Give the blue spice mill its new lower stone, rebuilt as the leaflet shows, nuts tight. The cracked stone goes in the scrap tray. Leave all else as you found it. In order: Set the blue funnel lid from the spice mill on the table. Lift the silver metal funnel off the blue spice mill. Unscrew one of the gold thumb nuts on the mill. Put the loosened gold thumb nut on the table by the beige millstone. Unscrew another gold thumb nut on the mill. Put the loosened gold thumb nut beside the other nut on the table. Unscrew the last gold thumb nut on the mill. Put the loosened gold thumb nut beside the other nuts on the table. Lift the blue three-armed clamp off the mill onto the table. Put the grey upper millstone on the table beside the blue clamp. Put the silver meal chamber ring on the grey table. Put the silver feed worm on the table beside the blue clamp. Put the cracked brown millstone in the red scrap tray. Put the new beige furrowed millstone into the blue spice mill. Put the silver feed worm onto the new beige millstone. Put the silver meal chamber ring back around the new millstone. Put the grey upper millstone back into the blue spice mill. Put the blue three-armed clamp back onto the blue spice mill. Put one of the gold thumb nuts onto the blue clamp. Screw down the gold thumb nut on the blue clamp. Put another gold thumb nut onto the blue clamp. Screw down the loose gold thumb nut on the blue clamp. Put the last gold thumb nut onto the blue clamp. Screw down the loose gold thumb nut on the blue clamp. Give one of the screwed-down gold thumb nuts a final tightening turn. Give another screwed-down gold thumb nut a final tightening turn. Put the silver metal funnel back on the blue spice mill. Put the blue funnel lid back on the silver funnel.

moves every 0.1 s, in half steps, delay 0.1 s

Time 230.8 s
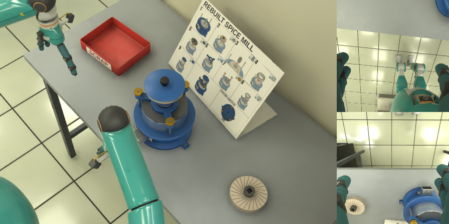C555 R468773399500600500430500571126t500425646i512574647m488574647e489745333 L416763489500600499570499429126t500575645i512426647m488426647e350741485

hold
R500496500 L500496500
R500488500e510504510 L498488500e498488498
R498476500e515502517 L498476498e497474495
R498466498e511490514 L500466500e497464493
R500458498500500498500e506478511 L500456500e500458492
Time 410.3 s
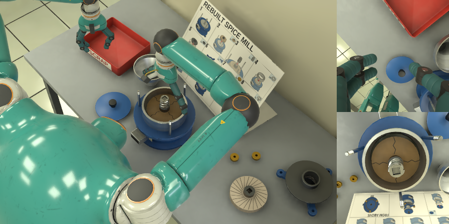C555 R498789476500600500443500582126t500399626i512602629m488602629e544732417 L439789526500600500600500508048t500533646i512468646m488468646e370712503

R497522504t500505505i500494504m500494504
R497544506
R497556506m500494504
R497556506m500498501
R498552502t500507504i500495503m500495503e499522504
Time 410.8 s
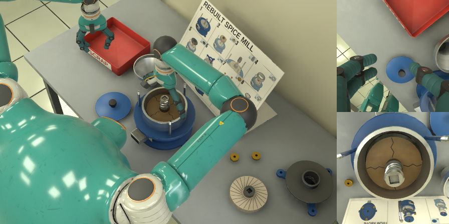C555 R497799477500600500443500582126t500403630i512597632m488596633e544736418 L439789526500600500600500508048t500533646i512468646m488468646e370712503

R498542500t500503502i500497501m500497501
R500530500t500506504i500496503m500496503
R500522500t500512507i500491505m500491505
R500512500t500500501i500498501m500498501
Rt500496497i500502498m500502498
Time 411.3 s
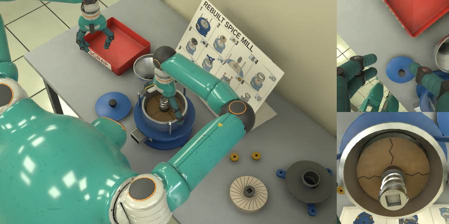C555 R497808477500600500443500582126t500410635i512592636m488591636e543742419 L439789526500600500600500508048t500533646i512468646m488468646e370712503

Ri500505497
Rt500496497
Rt500502502i500495503m500496503
Rt500502502i500495503m500495504
Rt500503503
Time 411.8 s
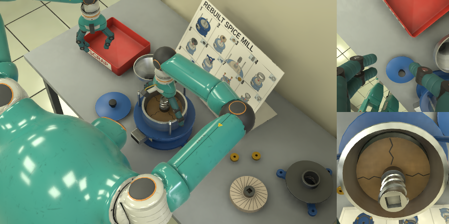C555 R497808477500600500443500582126t500408634i512591636m488590636e543742419 L439789526500600500600500508048t500533646i512468646m488468646e370712503

Rt500503503i500496503m500496503
Rt500503503m500495503
Rt500505504i500497503m500495504
Rt500506504i500496503m500496503
Rt500507504i500496503m500496503
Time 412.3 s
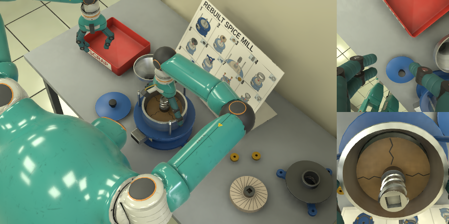C555 R497808477500600500443500582126t500413638i512586639m488584641e543742419 L439789526500600500600500508048t500533646i512468646m488468646e370712503

Rt500506504i500494504m500499501
Rt500501500i500495503
Rt500503501i500497501m500495502
Rt500512505i500491504m500487505
Rt500521508i500484506m500481507
Rt500523508i500483506m500481507
Ri500483506
R500490500m500481507
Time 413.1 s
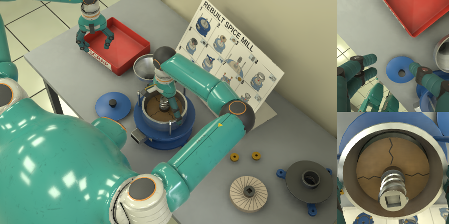C555 R497808477500600500443500582126t500418641i512581642m488581642e543742419 L439789526500600500600500508048t500533646i512468646m488468646e370712503

R500478500
R500458500
R500444500
R500438502
R500438502
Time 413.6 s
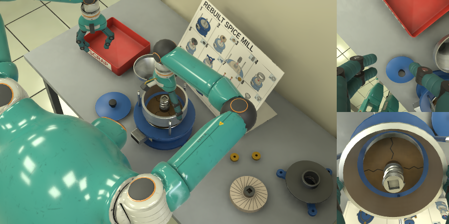C555 R497801477500600500443500582126t500418641i512581642m488581642e544738418 L439789526500600500600500508048t500533646i512468646m488468646e370712503

R500442500
R500442498
R503438493e500462492
R510438481500498500500e507462483
R524452452500496500500e530472459
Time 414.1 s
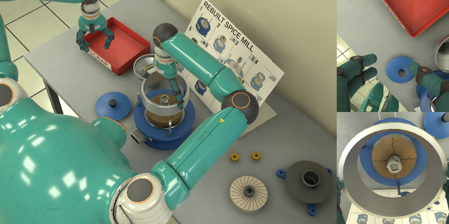C555 R497783476500600500443500582126t500418641i512581642m488581642e543729417 L439789526500600500600500508048t500533646i512468646m488468646e370712503

R537472424500494500500e551484437
R546486409500492500500e558492422
R548494407498492500500e553496416
R546498407498492500500e548498411
R544498407498490500500e543498404
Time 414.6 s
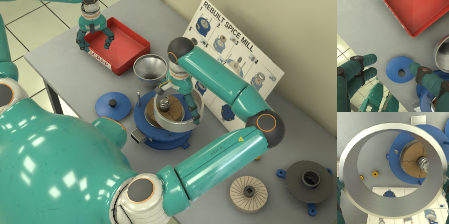C555 R509777454500600501437500578126t500418641i512581642m488581642e556725399 L439789526500600500600500508048t500533646i512468646m488468646e370712503

R546502407498490500500e535500401
R546506407498492500500e530500396
R541530416498494502500e522510405
R533556433498494502500e517522420
R523576456498494500500e512532449
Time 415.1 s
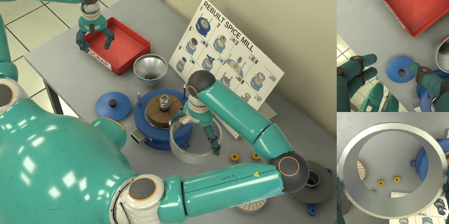C555 R520781432500600501432499573126t500418641i512581642m488581642e565726372 L439789526500600500600500508048t500533646i512468646m488468646e370712503

R511592476e508542477
R504600491e507548497
R500600498e505552507
R498598500e502556511
R498594500e500554508
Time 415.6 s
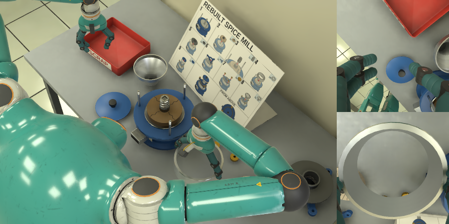C555 R523809425500600499430500571126t500418641i512581642m488581642e568738366 L439789526500600500600500508048t500533646i512468646m488468646e370712504

R498576500502498500500e499544506
R500556500e499532504
R500526500
hold
hold
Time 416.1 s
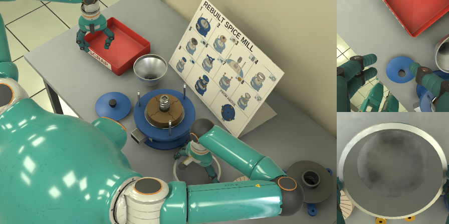C555 R523825425500600500429500571126t500418641i512581642m488581642e568749367 L439789526500600500600500508048t500533646i512468647m488468646e370712504

R500498500
hold
R500502500
R500506500
R500508500
R500508500
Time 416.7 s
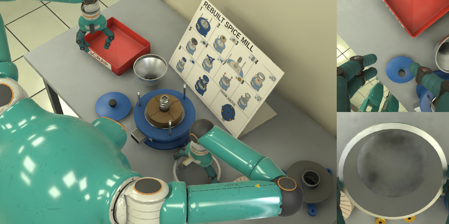C555 R523826425500600500429500571126t500418641i512581642m488581642e568749367 L439789526500600500600500508048t500533646i512468646m488468646e370712504

R500508500
R500508500
R500506500
R500504500
R500502500
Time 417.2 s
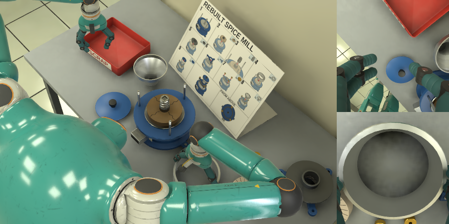C555 R523829425500600500429500571126t500418641i512581642m488581642e567751368 L439789526500600500600500508048t500533646i512468646m488468646e370712504

R500498500
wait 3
Ri500485506m500480507
hold
R500500500t500514506i500490504m500487505
Rt500503501i500498501m500497501
Rt500499499i500501499m500501499
Rt500498498i500502498m500503498
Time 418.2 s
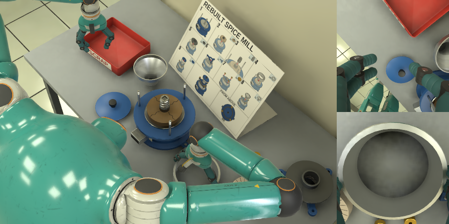C555 R523829425500600500429500571126t500417641i512582642m488581642e567751368 L439789526500600500600500508048t500533646i512468646m488468646e370712503

Rt500497498i500503498m500503498
Rt500494496i500505496m500505496
Rt500490493i500510493m500509494
Ri500508495
Rt500495496
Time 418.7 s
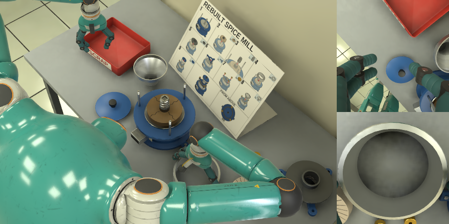C555 R523829425500600500429500571126t500409635i512589636m488589637e567751368 L439789526500600500600500508048t500533646i512468646m488468646e370712503

hold
R500494500m500501499
R500474500
R500456500
R500452500
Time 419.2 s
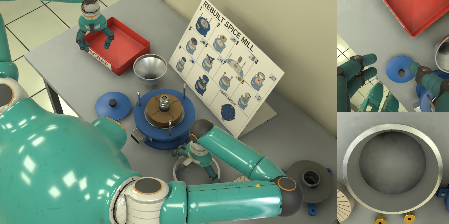C555 R523825425500600500429500571126t500406632i512593634m488593634e568750367 L439789526500600500600500508048t500533646i512468646m488468646e370712504

R498458500
R500476500
hold
hold
R500474500i500499500m500498501
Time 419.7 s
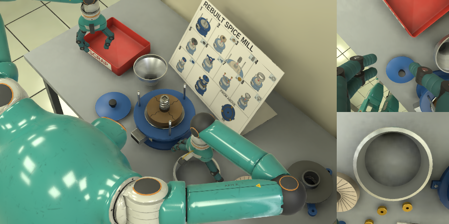C555 R523818425500600500429500571126t500406632i512593634m488593634e568745366 L439789526500600500600500508048t500533646i512468646m488468646e370712504

R500444500t500508506i500491506m500490507
R500420500t500510508i500489508m500488509
R500408502t500510507i500488508m500488508
R498404508t500510507i500488508m500488508
R493408517t500510507i500487506m500487505
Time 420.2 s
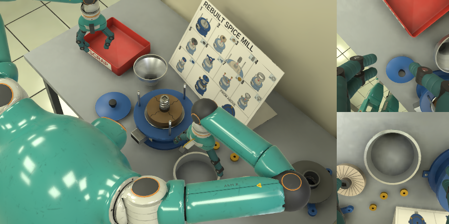C555 R523799425500600501429500571126t500416640i512582642m488581642e568736365 L439789526500600500600500508048t500533646i512468646m488468646e370712503

R480426541t500509505i500488504m500488503e490464551
R469444565t500510503i500488502m500488501e484474581
R460470580498502500500t500510501i500487500m500488500
R457488587i500489500m500488500
R456500589t500506500i500489500m500488500
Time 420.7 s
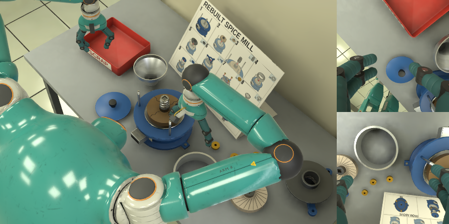C555 R515783441500600499430500571115t500431646i512563647m488562647e564728381 L439789526500600500600500508048t500533646i512468646m488468646e370712503

R456500589t500509500i500489500m500488500
R456500589t500509500i500489500m500488500
R456502589t500509500i500489500m500488500
R457506587t500509500i500489500m500488500
R460512580t500509500i500489500m500488500e449502565
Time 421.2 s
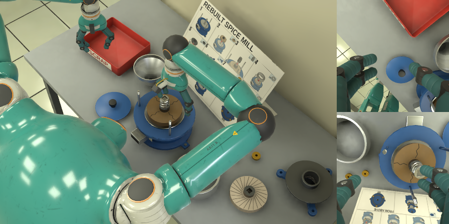C555 R503783466500600499430501571086t500443646i512547647m488545647e552730407 L439789526500600500600500508048t500533646i512468646m488468646e370712503

R473526554t500509500i500488500m500488500
R487534524t500510500i500488500m500489500
R497524507t500510500i500490500m500495500
Rt500510500i500495500m500496500
Rt500510500i500496500
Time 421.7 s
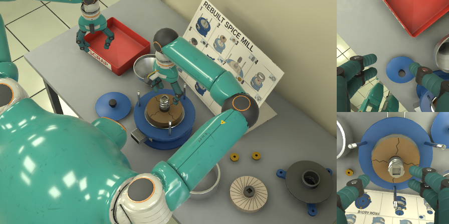C555 R498789476500600499430501571057t500457646i512531647m488531647e544733417 L439789526500600500600500508048t500533646i512468646m488468646e370712504

Rt500512500m500498500
Rt500503499i500496499m500496499
Rt500509498i500491498m500491498
R500502500t500503499i500499500m500499500
R497516504t500509498i500496499m500496499
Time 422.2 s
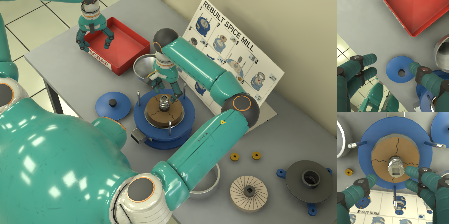C555 R498789476500600500430500571039t500469645i512525646m488525646e544733417 L439789526500600500600500508048t500533646i512468646m488468646e370712504

R495534507t500500501i500505501m500504501
R495538507
R497534504m500504501
R500528500t500499500i500502500
R500522500
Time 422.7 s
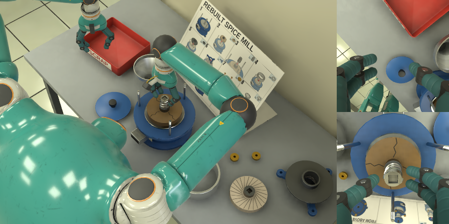C555 R497798477500600499430500571041t500470646i512528647m488528646e543737418 L439789526500600500600500508048t500533646i512468646m488468646e370712504

R500512500
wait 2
Rt500502500i500498500m500498500
Rt500505500i500495500m500495500
hold
Rt500505500i500495500m500495500
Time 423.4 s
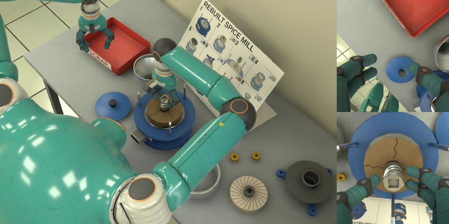C555 R497800477500600500430500571036t500473645i512526646m488526647e544739418 L439789526500600500600500508048t500533646i512468646m488468646e370712504

Rt500505500i500495500m500495500
Rt500505500i500495500m500495500
Rt500504500i500495500m500495500
Rt500504500i500495500m500495500
Rt500499500i500495500m500495500
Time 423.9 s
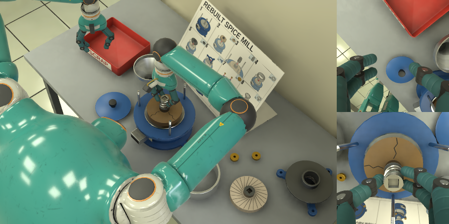C555 R497800477500600500430500571023t500479645i512519646m488519647e544739418 L439789526500600500600500508048t500533646i512468646m488468646e370712504

Rt500499500i500495500m500499500
Rt500502499i500499499m500498499
Rt500510497i500496498m500494498
Rt500514495i500493497m500491497
Rt500513496
Rt500511496
